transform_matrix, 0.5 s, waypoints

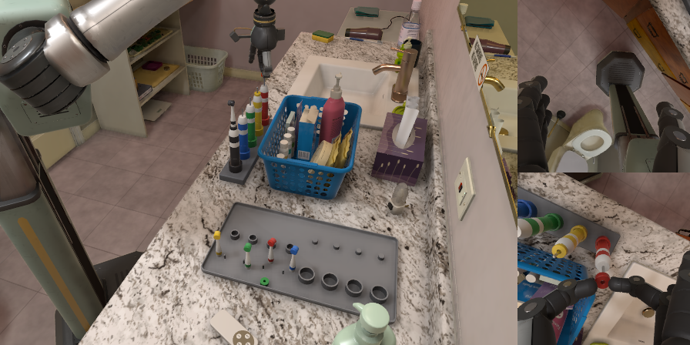R 605 2 195, 0 2 -100, 24 97 2, 11, tips 0 -16 128, 23 94 137, 0 13 131, -23 87 141. L 301 207 345, 0 0 -100, 0 -100 0, 126, tips 0 76 145, 23 -74 147, 0 -74 147, -23 -74 147. Base. Camera 161 -924 670, 32 70 -64, 91 -42 0
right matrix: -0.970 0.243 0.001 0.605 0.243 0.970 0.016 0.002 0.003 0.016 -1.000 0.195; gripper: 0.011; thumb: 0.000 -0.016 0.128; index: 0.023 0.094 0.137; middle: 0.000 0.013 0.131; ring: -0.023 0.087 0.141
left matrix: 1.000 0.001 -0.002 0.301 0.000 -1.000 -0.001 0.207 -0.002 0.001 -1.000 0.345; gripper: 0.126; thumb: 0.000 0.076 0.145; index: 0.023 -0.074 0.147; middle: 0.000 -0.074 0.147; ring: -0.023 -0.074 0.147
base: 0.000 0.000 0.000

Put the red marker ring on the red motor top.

right matrix: -0.971 0.238 0.003 0.605 0.238 0.971 0.019 0.002 0.001 0.019 -1.000 0.185; gripper: 0.000; thumb: 0.000 -0.015 0.128; index: 0.023 0.094 0.136; middle: 0.000 0.009 0.129
left matrix: 1.000 0.000 -0.001 0.301 0.000 -1.000 0.000 0.207 -0.001 0.000 -1.000 0.345
